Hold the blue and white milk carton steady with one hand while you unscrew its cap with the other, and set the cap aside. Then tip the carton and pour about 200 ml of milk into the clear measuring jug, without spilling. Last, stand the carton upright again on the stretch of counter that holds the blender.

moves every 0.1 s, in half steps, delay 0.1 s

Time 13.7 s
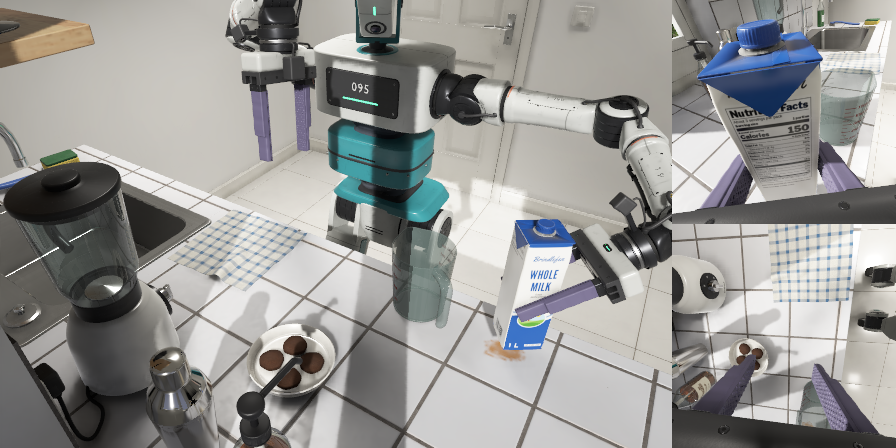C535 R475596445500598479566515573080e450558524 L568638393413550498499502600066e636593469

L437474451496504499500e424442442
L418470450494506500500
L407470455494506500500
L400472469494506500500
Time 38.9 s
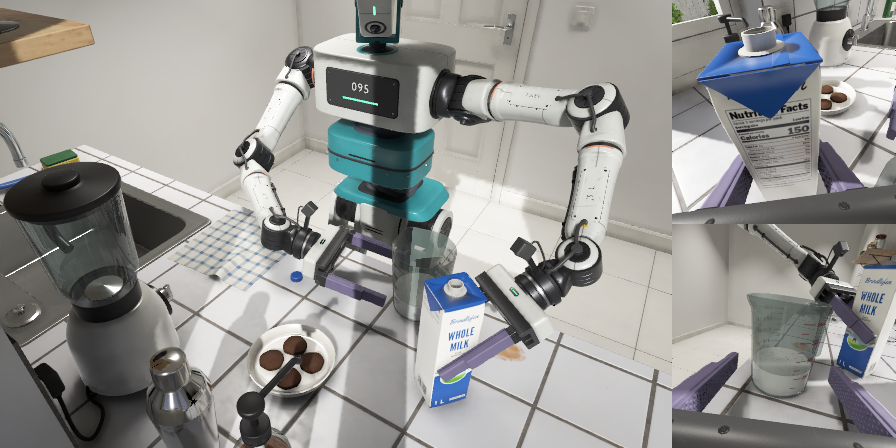C535 R528658429591516462462500408128e443639527 L534650374417550476472500596066e614582453

R558512478
R549508480
R539506483
R528504488
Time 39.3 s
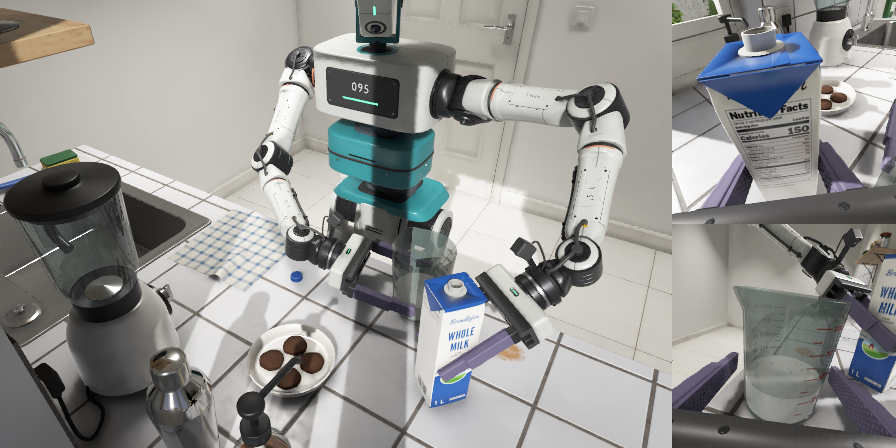C535 R540660424591515462462500407128e456639521 L534650374417550476472500596066e614582453

R517502493e512488491
hold
hold
hold
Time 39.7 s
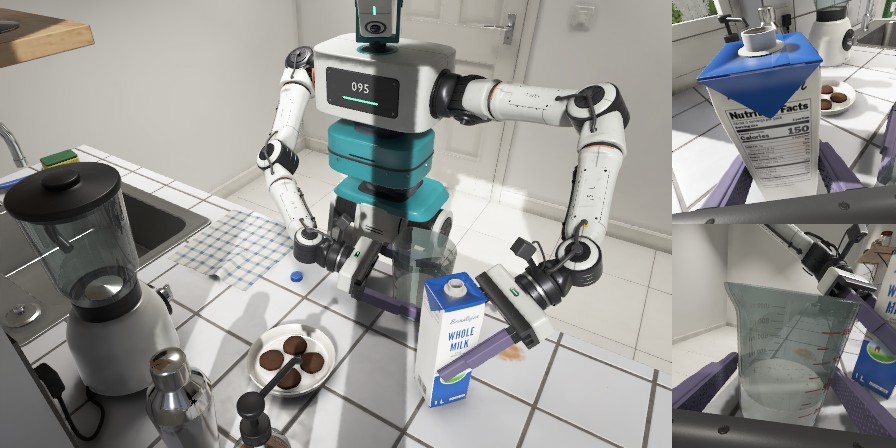C535 R544661423591515462462500408128e460637519 L534650374417550476472500596066e614582453

R500500500500500500493
hold
R501498502
hold
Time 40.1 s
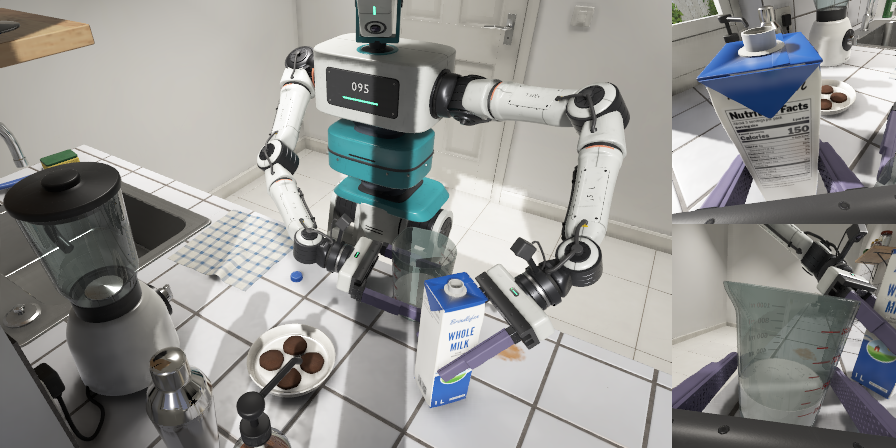C535 R544661422591516462462500408128e460637519 L534650374417550476472500596066e614582453

hold
R500500500500500500493
hold
R501498502500500500493
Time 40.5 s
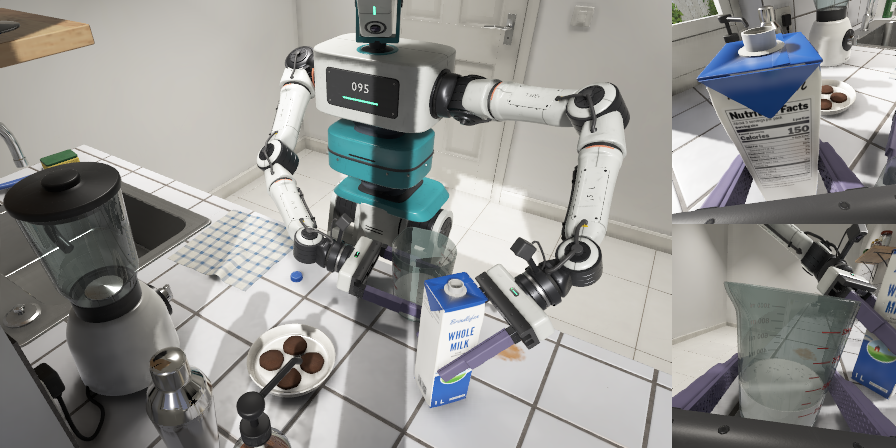C535 R544661423591516462462500408114e460637519 L534650374417550476472500596066e614582453

hold
R500498500500500500493
hold
hold
